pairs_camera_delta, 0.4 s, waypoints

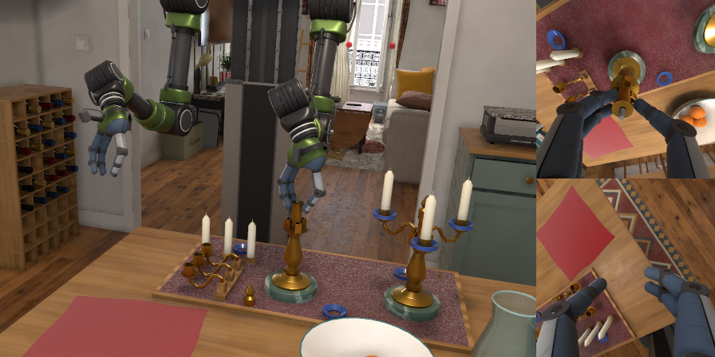R -387 -23 1279, -14 99 -4, -74 -7 67, 51, tips 0 -35 145, 12 33 146, -12 33 146. L 70 57 1196, -13 96 26, 75 26 -60, 22, tips 0 19 145, 12 -18 146, -12 -22 146. Base. Camera 632, 6 -95 -30

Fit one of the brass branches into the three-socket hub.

R: position x=+0 y=+0 z=+0 grip=-1 thumb thumb_x=+0 thumb_y=+0 thumb_z=+0 index index_x=+0 index_y=-1 index_z=+0 middle middle_x=+0 middle_y=-1 middle_z=+0 | L: position x=-20 y=-51 z=-10 rotation rx=-0.2 ry=+1.5 rz=+0.5 grip=+21 thumb thumb_x=+0 thumb_y=+11 thumb_z=+0 index index_x=+0 index_y=-11 index_z=+0 middle middle_x=+0 middle_y=-8 middle_z=+0 | base forward=+0 left=+0 turn_left=+0.0
